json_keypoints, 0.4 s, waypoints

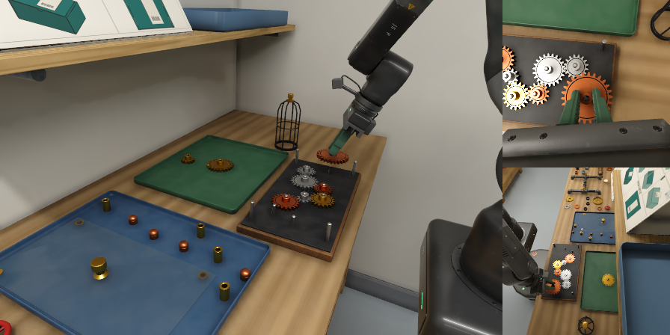R 400 -315 96, 42 9 -90, 20 -98 0, 19. Camera 263 483 428, 38 -81 -45, -90 -44 4
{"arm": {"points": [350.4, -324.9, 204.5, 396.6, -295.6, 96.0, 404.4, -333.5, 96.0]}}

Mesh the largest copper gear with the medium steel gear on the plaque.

{"arm": {"points": [350.7, -324.7, 195.5, 398.7, -304.5, 86.9, 402.8, -324.3, 86.9]}}
